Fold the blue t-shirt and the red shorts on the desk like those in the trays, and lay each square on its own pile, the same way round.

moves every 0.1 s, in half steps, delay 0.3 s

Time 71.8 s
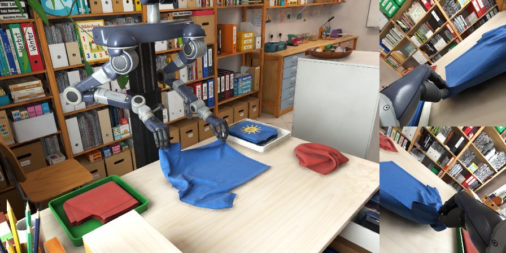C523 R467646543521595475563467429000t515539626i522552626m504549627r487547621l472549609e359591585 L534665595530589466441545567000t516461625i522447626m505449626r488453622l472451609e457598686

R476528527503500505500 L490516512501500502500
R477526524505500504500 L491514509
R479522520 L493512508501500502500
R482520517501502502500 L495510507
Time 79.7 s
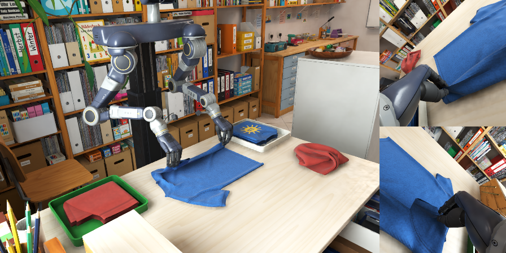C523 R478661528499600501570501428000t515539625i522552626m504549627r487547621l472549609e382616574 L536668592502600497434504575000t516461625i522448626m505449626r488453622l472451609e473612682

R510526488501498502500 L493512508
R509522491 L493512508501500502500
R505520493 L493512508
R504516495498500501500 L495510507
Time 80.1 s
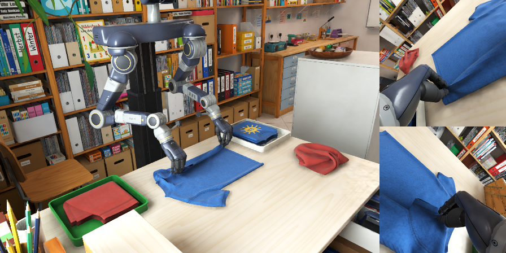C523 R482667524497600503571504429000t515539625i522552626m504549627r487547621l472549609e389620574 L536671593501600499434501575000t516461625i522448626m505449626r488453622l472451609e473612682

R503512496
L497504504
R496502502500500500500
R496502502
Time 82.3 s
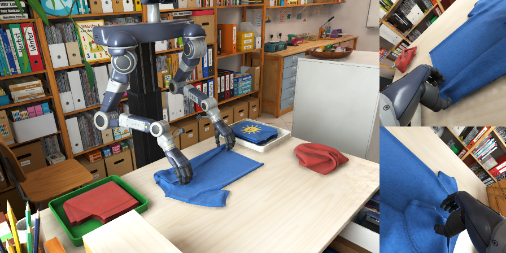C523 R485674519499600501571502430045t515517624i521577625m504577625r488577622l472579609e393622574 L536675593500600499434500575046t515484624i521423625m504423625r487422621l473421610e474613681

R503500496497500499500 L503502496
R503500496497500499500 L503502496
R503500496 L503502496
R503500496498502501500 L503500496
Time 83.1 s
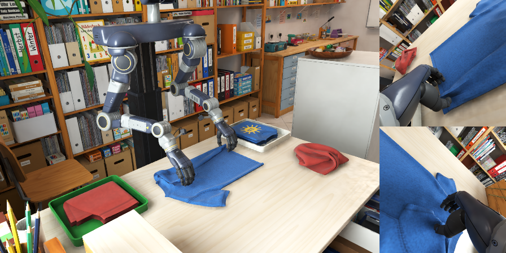C523 R488673517500600500570500429045t515517624i521577625m504577625r488577622l472579609e397623575 L538675590500600499434500575045t515483624i521423625m504423625r487422621l473421610e476616678

R503474494 L504476495
R504470495 L504472495
R504468495498502501500 L504468495
R503470494 L504470495
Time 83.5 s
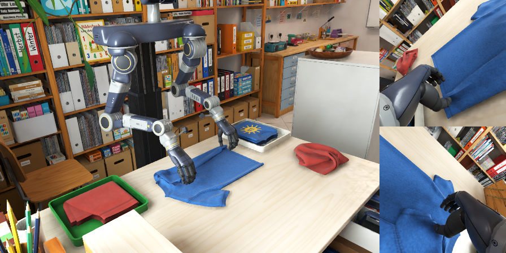C523 R489670515500600500570500428045t515517624i521577625m504577625r488577622l472579609e399624575 L540671588500600499434500575045t515483624i521423625m504423625r487422621l473421610e477617677

R501480497 L502482499
hold
hold
hold
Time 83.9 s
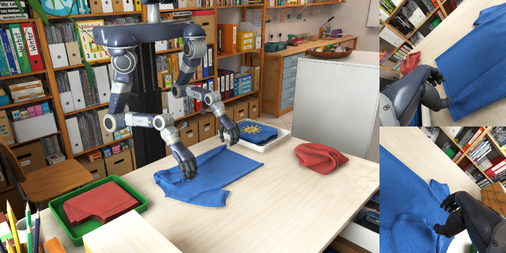C523 R491663514500600500569500428045t515517624i521577625m504577625r488577622l472579609e404626576 L541664587500600499434500575045t515483624i521423625m504423625r487422621l473421610e478618675

hold
R506498494500502500500t500505500i500496500m500496500r500496500l500497500 L504500495t500496500i500503500m500504500r500504500l500502500
R515494485i500497500m500499500l500496500 L513494486t500495500i500504500r500505500l500503500
R523490476500504500500t501515497i500492499m500496499 L523490474i500504500m500504500r500505500l500503500
R533488469t500504500i500498500m500499500 L528490467i500500501m500500501l500504500
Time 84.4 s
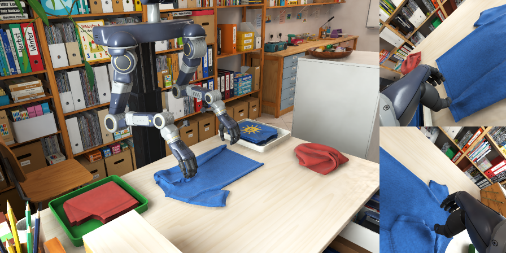C523 R491662513500600500569500428045t515517624i521577625m504577625r488577622l472579609e404626576 L541663587500600499434500575045t515483624i521423625m504423625r487422621l473421610e479618675

R537490464498504501500t501511498i500493499m500495499 L531492461t501489498i500505499m500503499
R537494464498506501500t499494501i500502500m500499500e633496506 L533494460t500498500i500501500m500501500
R536496465499506498500 L533496460t501490498i500507499m500504499
R537500467499506498500m500501501 L534498461t499505501i500499501m500500501
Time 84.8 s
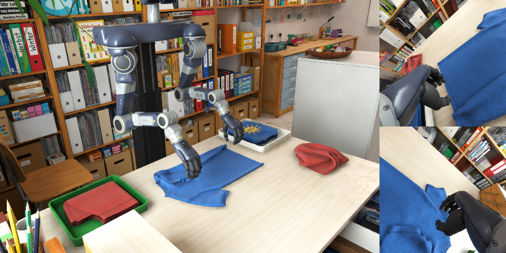C523 R496660508500600500568500426029t516527623i521571625m504573625r488573622l472575609e417628577 L546661581500600499434500575036t515479624i521427625m504427625r487428621l473425610e483622669

R533500464498506501500 L532500462
R534504466498506501500 L532504462
R532510467499506498500 L532510462m500499500
R531518470499508498500 L531516461
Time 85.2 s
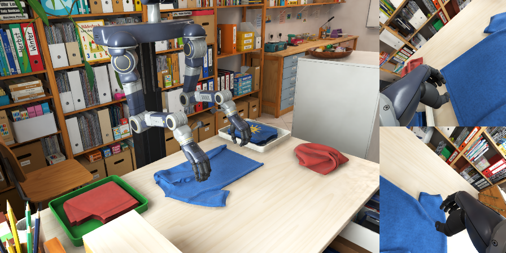C523 R505658499500600500565500424034t515523624i521572625m504572625r488573622l472575609e435627578 L554660572500600499434500575025t516471623i521431625m504430625r487428621l473426610e491627658

R530524471500508500500 L531522461
R530530471500508500500 L532526462
R528534471497508499500 L531530465
R525534475497506499500 L528532467
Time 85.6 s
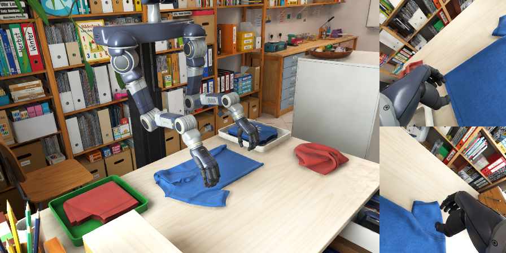C523 R512660492500600500562500421035t515522624i521573625m504572625r488573622l472575609e448624576 L561661564499600500434500575034t515477624i521429626m504429625r487428621l473426610e498628648

R518530483500506500500 L520526473
R510522490 L512518484
L503510494
R496504502
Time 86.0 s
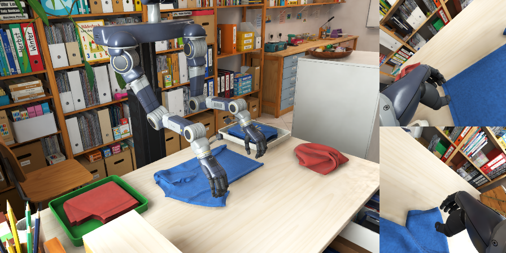C523 R520667484500600500557500418035t515522624i521573625m504572625r488573622l472575609e456621572 L569668554499600500434500575034t515478624i521429626m504428625r487428621l473426610e504628640

hold
hold
R495506503500502500500 L498506501
R495512503 L500512500
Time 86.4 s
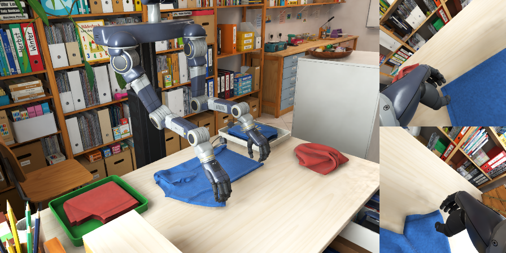C523 R523670482500600500556500417035t515522624i521573625m504572625r488573622l472575609e459619570 L571670552500600499434500575034t515478624i521429626m504428625r487428621l473426610e506628638

R495516503 L500516500
R495518503 L499516503
R495520503 L499518503
R495520503 L498518501
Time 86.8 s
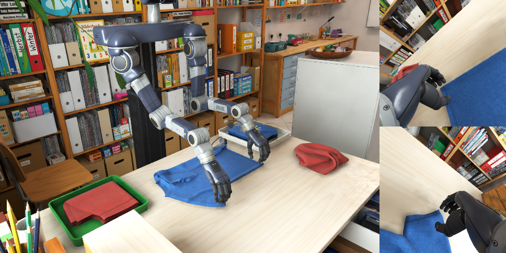C523 R523671482500600500555500417035t515522624i521573625m504572625r488573622l472575609e459619570 L571671552500600499434500575034t515478624i521429626m504428625r487428621l473426610e506628638

R495518503 L498518501
R494516501 L498518501
R495516503 L498516501
R495514503 L498512501
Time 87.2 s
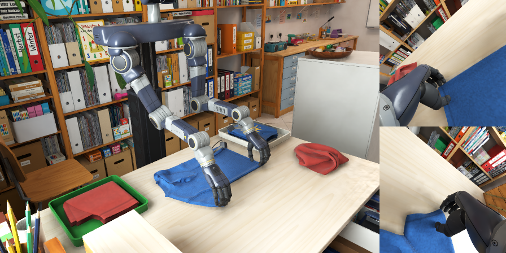C523 R523675482500600500555500417035t515522624i521573625m504572625r488573622l472575609e458619569 L571675551500600499434500575034t515478624i521429626m504428625r487428621l473426610e506628638

hold
hold
hold
Rt500504501i500497501m500495500r500495500l500497500 Lt501496500i500505500m500504500r500504500l500503500
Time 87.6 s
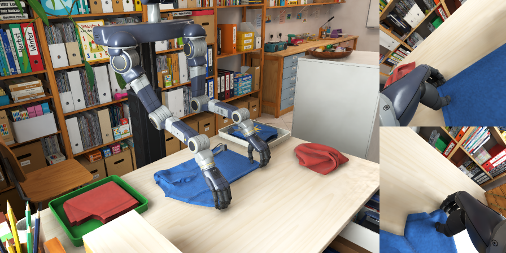C523 R523677481500600500555500417036t515521624i521573625m504572625r488573622l472575609e459619569 L572677551500600499434501575035t515479624i521429626m504429625r487428621l473426610e506628638

Rl500496500 Lt501495500i500506500m500505500r500505500l500504500
Rt500505500i500495500m500495500r500495500l500496500 Li500506500m500505500r500505500l500504500
Rt500507500i500493500m500495500r500495500l500495500 L499510503t500495500i500506500m500505500r500505500l500505500
Ri500493500m500495500r500495500l500495500 Lt500495500i500506500m500505500r500505500l500505500
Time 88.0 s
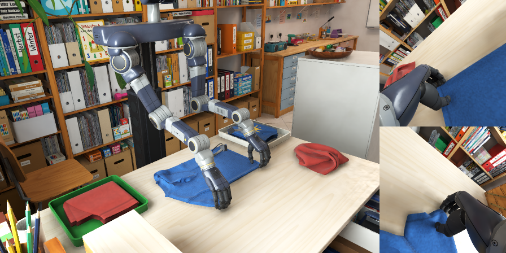C523 R523677481500600500555500417035t515521624i521572625m504571625r488572622l472574609e459619569 L572677551500600499434500575034t514479624i521430626m504429625r487429621l472427610e506628638

Rt501506500i500494500m500494500r500495500l500494500 Li500507500m500505500r500505500l500506500
Rt501507500i500493500m500494500r500495500l501494500 L497510504t500494500i500507500m500505500r500505500l500506500
Rt501507500i500493500m500494500r500494500l501494500 Lt501499500i500507500m500505500r500505500l500506500
Rt501508499i500493499m500494499r500494500l500494500 Li500507500m500505500r500505500l500506500
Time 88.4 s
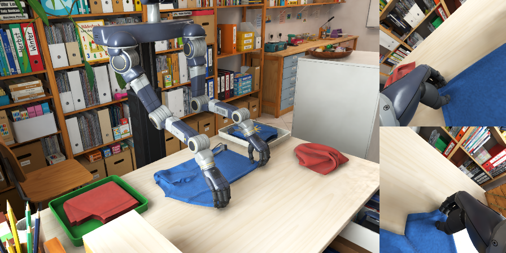C523 R523677482500600500555500417023t514526625i521564626m504564626r488565622l472568610e459619569 L572677551500600499434500575024t515476625i521438626m504436625r487436622l472433610e506628637

Rt501509499i500493500m500494500r500494500l500494500 Li500508499m500506500r500505500l500506500
Rt500509499i500494500m500495500r500494500l500494500 Li500508498m500506500r500505500l500506500
Rt500503499i500493499m500495500r500494500l500494500 Lm500506500r500505500l501506500
Rt500501499i500494498m500494499r500494500l500494500 Lm500506500r500505500l501506499
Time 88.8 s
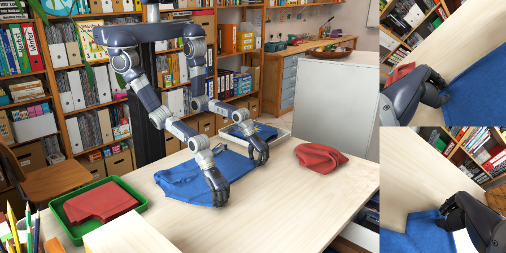C523 R522677482500600500555500417011t515531625i521556626m504557625r488558622l472560610e459619569 L572677551500600499434500575016t515475625i521446626m504443626r487442622l472441610e506628637

Rt501504499i500497499m500498499r500495499l500494499 Lt500495499i500499500m500501499r500506500
Rt502516496i499492497m500497498 Lt501483497i499506498m500503498
Rt503528490i498486494m501495497 Lt503471491i499512494m500506496l500501500
Rt504535483i498481491m501492495r500499500 Lt504466487i498515493m501508496
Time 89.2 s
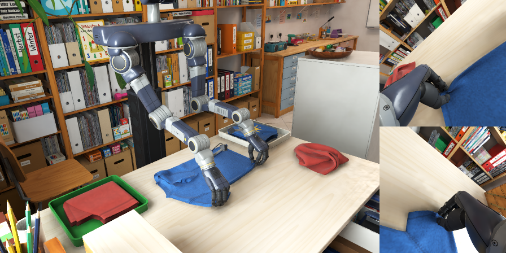C523 R523677481500600500555500417002t515534625i521550626m504551626r488550622l472553610e459619569 L572677551500600499434500575009t515475625i521453625m504450626r487449622l472449610e506628637

Rt505534484i500480491
Li500517491m501507496
Lt504468486m500509496
Rm501491496
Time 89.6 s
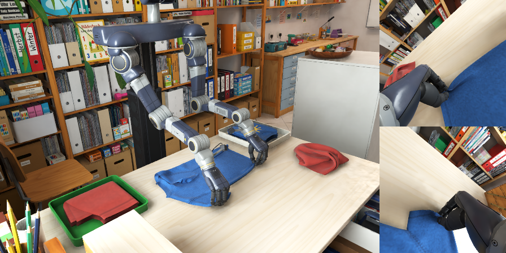C523 R523677481500600500555500417000t514536625i518551626m504551625r488547621l472549609e459619569 L572677551500600499434500575000t514468624i519453624m504453624r487453622l473451609e506628637

Li498518491
Lt504468486
Rt504534484i498479490
hold
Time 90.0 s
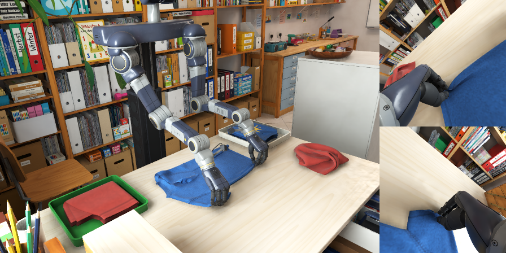C523 R523677481500600500555500417000t515537624i520551626m504551625r488547621l472549609e459619569 L572677551500600499434501575000t515467624i521452625m503453625r487453622l473451609e506628637

Lm503509496
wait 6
R492506506e527484483 L496508505
R491500509499500498500 L496506505
R490494512 L494504506499500498500
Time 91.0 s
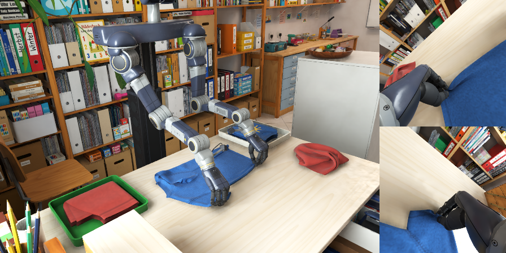C523 R523677481500600500555500417000t515537624i522551626m504551626r488547621l472549609e459619569 L572677551500600499434501575000t515466624i521452625m503454625r487453622l473451609e506628637

R486490512497500499500 L492500506
R483484516496500497500 L493496508498500496500
R483480518496500497500 L493494508496500497500
R481478519496498497500 L491490509495500496500
